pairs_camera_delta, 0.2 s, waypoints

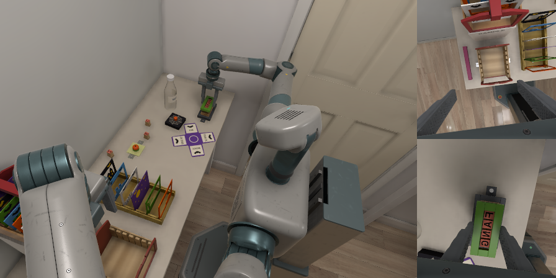R 0 -200 1374, -11 64 76, 95 30 -11, 53. L -251 213 551, -11 64 76, 29 -71 64, 128. Base. Camera 989, 11 -64 -76

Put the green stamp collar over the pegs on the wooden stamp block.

R: position x=+1 y=+0 z=-1 rotation rx=+0.0 ry=-0.3 rz=-0.4 grip=-10 | L: position x=+0 y=+0 z=+0 rotation rx=+0.1 ry=+0.0 rz=+0.0
